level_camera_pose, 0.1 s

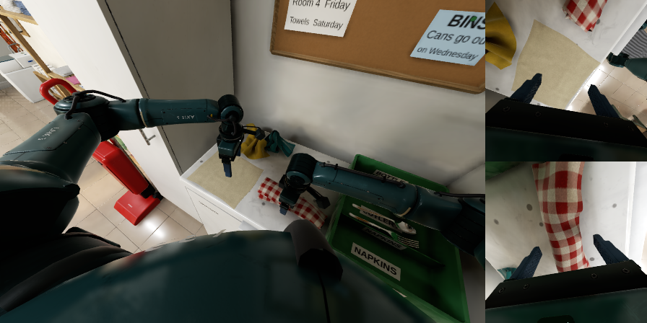R 166 522 285, 12 98 16, -55 19 -81, 100. L -32 448 384, 0 100 -1, -29 -1 -96, 90. Base. Camera 581, 0 75 66, 100 0 0
R542630321512598516445519419100 L492612346500600499471499404090 B500500500

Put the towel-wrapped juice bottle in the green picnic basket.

R542631321511598515445519419100
